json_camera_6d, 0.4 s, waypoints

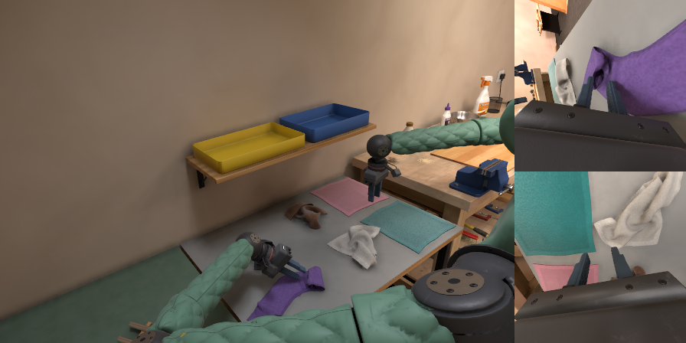R 458 96 1318, 6 90 43, -71 35 -62, 40. L 143 344 1143, 83 50 26, -56 75 35, 25. Camera 856, -6 -90 -43
{"right": {"position": [0.458, 0.096, 1.318], "rotation": [0.706, 0.264, -0.657, -0.705, 0.347, -0.618], "gripper": 0.040}, "left": {"position": [0.143, 0.344, 1.143], "rotation": [0.022, 0.436, -0.900, -0.562, 0.750, 0.349], "gripper": 0.025}}

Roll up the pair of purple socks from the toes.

{"right": {"position": [0.459, 0.096, 1.318], "rotation": [0.707, 0.264, -0.657, -0.705, 0.346, -0.619], "gripper": 0.040}, "left": {"position": [0.153, 0.315, 1.129], "rotation": [0.021, 0.431, -0.902, -0.775, 0.577, 0.258], "gripper": 0.030}}
